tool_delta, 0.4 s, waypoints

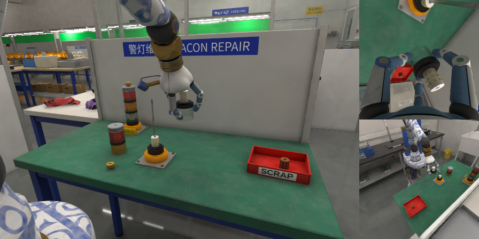R 4 191 629, 16 91 38, 37 -41 83, 51, tips 0 -25 146, 34 19 146, -32 17 146. Base. Camera 389, -1 33 94, 100 3 0

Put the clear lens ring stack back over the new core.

R603529431501500499485t500509497i486493496m514494496 B500500500
